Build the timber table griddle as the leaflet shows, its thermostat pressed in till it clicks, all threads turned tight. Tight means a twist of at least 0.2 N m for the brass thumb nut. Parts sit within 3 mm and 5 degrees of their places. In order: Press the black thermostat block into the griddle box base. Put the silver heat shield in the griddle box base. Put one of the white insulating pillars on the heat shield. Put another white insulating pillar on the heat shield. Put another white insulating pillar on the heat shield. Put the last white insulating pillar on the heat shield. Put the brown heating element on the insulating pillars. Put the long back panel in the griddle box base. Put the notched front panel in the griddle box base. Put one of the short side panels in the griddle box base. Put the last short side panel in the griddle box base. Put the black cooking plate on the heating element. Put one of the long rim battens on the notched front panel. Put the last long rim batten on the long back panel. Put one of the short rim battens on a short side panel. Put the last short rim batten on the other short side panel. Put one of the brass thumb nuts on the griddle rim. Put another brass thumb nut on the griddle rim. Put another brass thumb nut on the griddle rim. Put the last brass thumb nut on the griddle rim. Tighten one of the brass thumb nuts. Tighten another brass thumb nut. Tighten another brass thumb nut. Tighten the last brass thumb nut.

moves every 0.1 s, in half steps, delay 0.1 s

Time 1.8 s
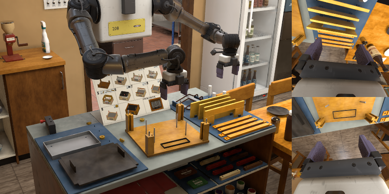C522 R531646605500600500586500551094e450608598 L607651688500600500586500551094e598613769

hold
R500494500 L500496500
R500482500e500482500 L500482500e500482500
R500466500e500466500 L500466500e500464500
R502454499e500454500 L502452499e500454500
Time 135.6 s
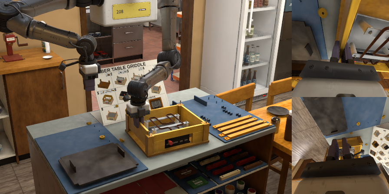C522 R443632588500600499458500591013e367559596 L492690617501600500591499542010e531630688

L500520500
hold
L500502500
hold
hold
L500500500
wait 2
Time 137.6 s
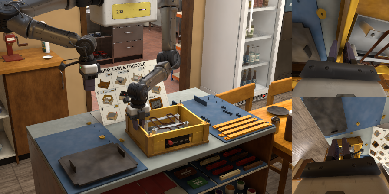C522 R443632588500600499458500591013e367559596 L492690617501600500591499542020e530631688

L500434500
L500440500
L500454500
L500472500
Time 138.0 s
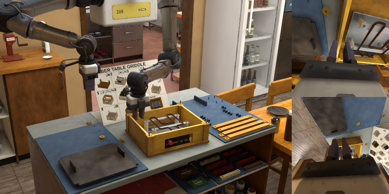C522 R443632588500600499458500591013e367559596 L492677617501600500591500542020e532631688

hold
L500498500
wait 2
B501500498
B504500489
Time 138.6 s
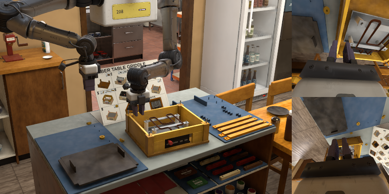C522 R443632588500600499458500591013e367559596 L492673617501600500591499542020e533630688

B510500475
B516500460
B521501447
B525502437
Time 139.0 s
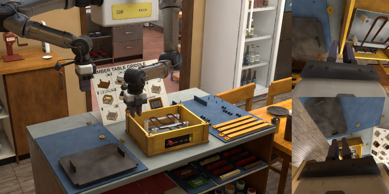C522 R438632587499600499464500593013e362559600 L488673613501600500593499536020e533630681

B528503430
B530505426
B530507426
B528507429
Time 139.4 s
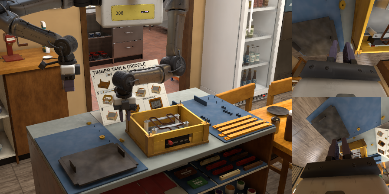C522 R421632587499600499484501599013e350559615 L476673601501600500599499517020e534630660

B525508435
B520509444
B516507455
B511505469
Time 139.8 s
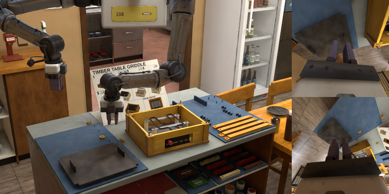C522 R408632591499600499503501600013e343559632 L465673594501600500600499497020e532630640

B506503483
hold
hold
hold
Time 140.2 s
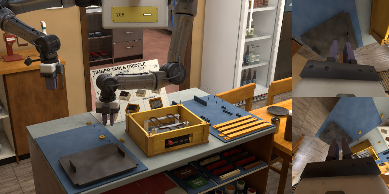C522 R405632593499600500509500600013e342559638 L461673593501600500600499491020e531630634

hold
hold
R499502498500500500515 L500500500500500500508
R504510494500504500500 L503506497500494500500
R510522486500510500500 L508512493500488500500
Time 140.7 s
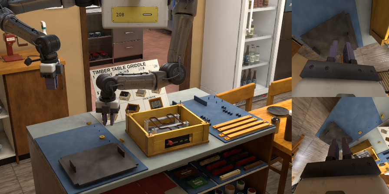C522 R404632593499600500509500600013e342559637 L461673593501600500600499491020e531630635

R517538474500520500500 L517522486500478500500
R523554461500528500500 L524530482500470500500
R527566453500532500500 L527534479500466500500
R530570450499534498500 L527536479500464500500
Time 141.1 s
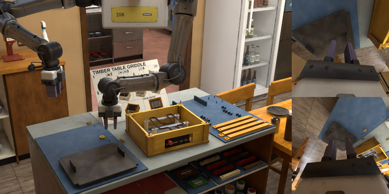C522 R408640587499600500522500598028e346564631 L464678590501600500600499506028e532631636

R530570450499534498500 L527536479498462501500
R528572451500536500500 L527536479498462501500
R530572450498536501500 L527536479500464500500
R530572450498536501500e551546456 L523532480501468502500
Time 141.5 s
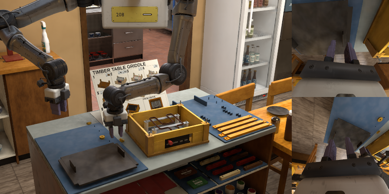C522 R415657576500600500549500587028e357577618 L471686585501600500593500536028e532632639

R530572450500534500500 L517524486501474502500
R528572449500534500500 L511516490500482500500
R528572451499536498500 L507508496
R528574451497536499500
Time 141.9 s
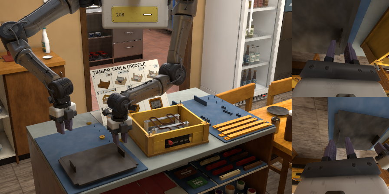C522 R420671566500600501567500574028e366585612 L474691583500600501586500551028e532632639

R528574455498532501500
R524570458500528500500
R516556472500520500500
R509538482498512501500
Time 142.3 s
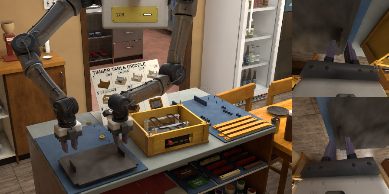C522 R426688556500600501584499554028e382597606 L474691582500600500586500551028e532632639

R502518493
hold
R500500500
hold
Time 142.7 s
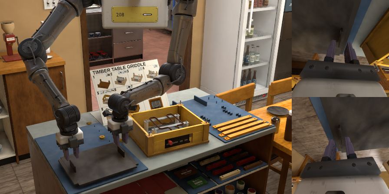C522 R427692554500600500586500551028e384599606 L474691582500600500586500551028e532632639

hold
R502514499 L499514498
R503530501 L499530498498500501500
R503546501 L502548499
R500554500e535522497 L503556501
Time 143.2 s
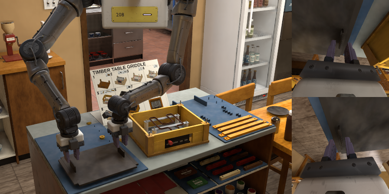C522 R428695554500600500586500551028e386601606 L474694582500600500586500551028e531632639

R500548500 L500548500
R500532500 L499532498
R498516501 L500516500
R500504500
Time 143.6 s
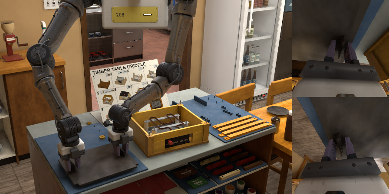C522 R428704554500600500586500551028e393605606 L474704582500600500586500551028e528631638

hold
R500498500500500500472 L499500498500500500472
hold
hold
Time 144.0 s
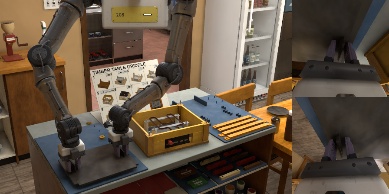C522 R428705554500600500586500551028e393605606 L474705582500600500586500551028e528631638

hold
hold
hold
hold
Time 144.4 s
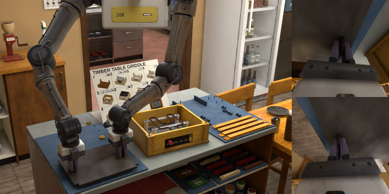C522 R428705554500600500586500551006e393605606 L474705582500600500586500551008e528631637

hold
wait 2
R500494500 L498492501
R500484500 L498482501
R501466497 L499464498
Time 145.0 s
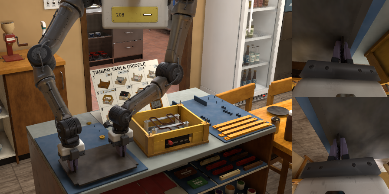C522 R428705555500600500586500551006e393605606 L475705582500600500586500551006e528631638

R501448496 L501448496e522504503
R506428500500500500500 L504424501
R513410508 L513408508
R527402519500502500500 L526402517
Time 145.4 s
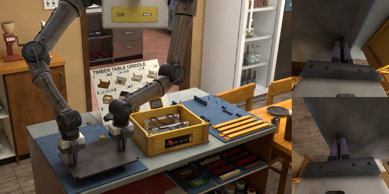C522 R429692556500600500586500551006e384598606 L476692583501600500586499551006e534633640

R541406529 L542406524498502501500
R560422542500504500500e481474493 L560420537500504500500
R572438553502504499500e497486490 L574436546500504500500
R580458560502504499500e512502492 L582456553500504500500e584510546
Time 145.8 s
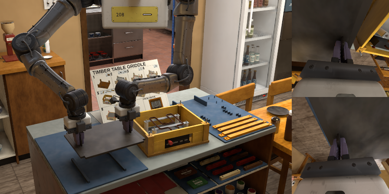C522 R438675563500600500587500550006e379593605 L486675590500600500587500550006e546636647

R584472565500504500500e525516494 L588470558500504500500
R587488567502504499500e535526493 L590486559500504500500
R589496566502504499500e544530492 L590494559500504500500
R589502566500504500500e553534494 L590500559500504500500
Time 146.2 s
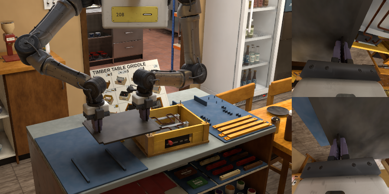C522 R454670575500600500588500547006e383596604 L502670601500600500588500548006e561637656

R589504568500504500500e558538496 L590502559500504500500
R589506568502504499500e563540499 L590504559500506500500
R586506565500504500500e565540500 L587506556
R575508556500504500500e562534503 L577508549500504500500
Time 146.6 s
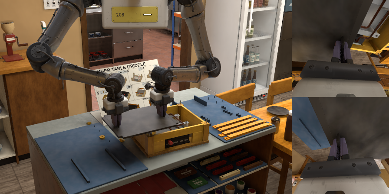C522 R472671589500600500590500544006e395604604 L521671613500600500590500545006e580633670

R562512547e552530506 L562510541500504500500
R541512529500502500500e538520507 L540510527
R524512515e525514505 L524510515
R511504507 L508504506
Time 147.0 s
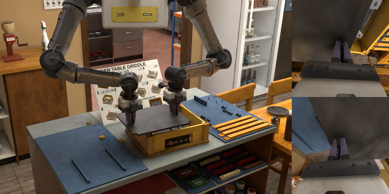C522 R485674599500600500590500543006e406610605 L535674622500600500590500543006e593626679

L503500501
L499496498
R501496497
hold
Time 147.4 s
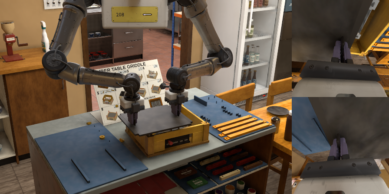C522 R486675601500600500591500543006e407611605 L536675623500600500591500542006e594625681

hold
R506496506 L506496506
R514496518 L514496517
R526496536 L526496536
R534496548 L532494546
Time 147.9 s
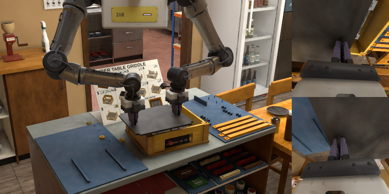C522 R488675602500600500591500542006e408612606 L537675625500600500591500542006e596624682

R539496555 L539494555
R541498554 L539496555498502501500
R537502551500502500500 L535500550
R531506543e531516513 L529504543
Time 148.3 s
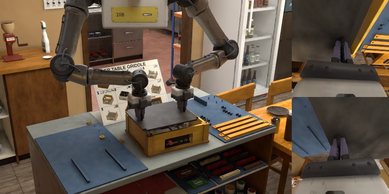C522 R495675613500600500591500542006e415616609 L545676636500600500591500542006e604617691

R521510531e524512509 L520510529
R514514518e520510508 L512516519
R507520510e512508511 L507520510
R504524505e507506510 L504522505
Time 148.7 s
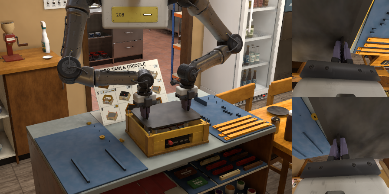C522 R500678620500600499591500542006e420619612 L550679643500600499591500542006e608611696

R502520499 L500520500
R501514497 L499514498
R501512497 L499512498
R502512499 L500510500
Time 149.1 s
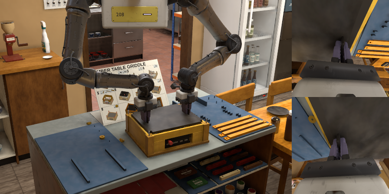C522 R501683621500600500591500542006e421621614 L550684644500600500591500542006e607612696

R500510500 L500510500
R502508499 L500506500
L499502498
hold
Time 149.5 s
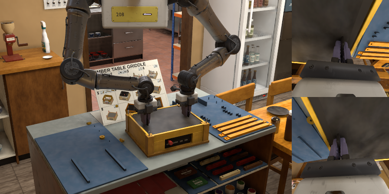C522 R501686621500600500591500542006e421621614 L550686644500600500591500542006e606612697

L500500500
hold
R502504499500500500510 L500506500500502500510
R500504500500502500509 L500506500500502500509
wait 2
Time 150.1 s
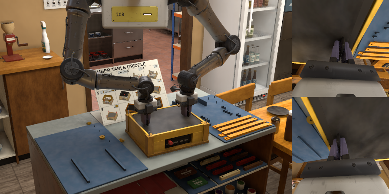C522 R501686621500600500591500542009e421621615 L550687644500600500591500542015e606613697

L502500499500500500500
hold
R500498500 L502496499
R500484500 L500484500
R500468500 L500470500
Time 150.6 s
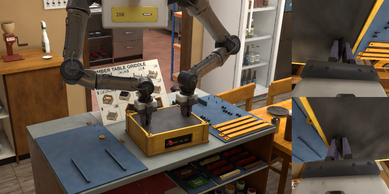C522 R501686621500600500591500541015e421621615 L550686644500600500591500542015e606612697

R500460500 L500462500
R500458500 L502460499e519486494
R496454499 L504460501500502500500
R486446496e484482478 L513462500500508500500
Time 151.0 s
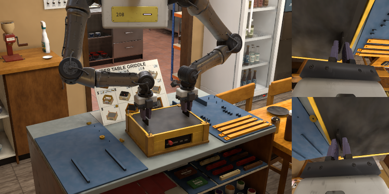C522 R501679621500600500591500541015e420620613 L550680644500600499591500542015e609610696

R465434488 L525468500500514500500
R444424482 L542474499500522500513
R426428478 L554484499500530500500
R414436475 L565494500500534500500
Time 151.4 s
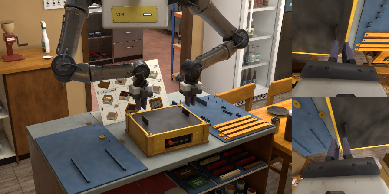C522 R494665619500600499591500541015e413615608 L556673644500600499595500532015e616604694

R405446474e406450488 L570504501500536500500
R400452471 L570508501500536500500
R398458470 L570512501500538500500
R398462470 L570514501502538499500
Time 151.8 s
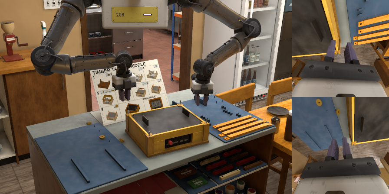C522 R475653613500600499591500541015e393605606 L570673644500600499600500507028e628589688

R398466470 L570514501502536499500
R395466469 L569516499500536500500
R396466471 L568516501500536500500
R398466470e413424543 L568516501500536500500
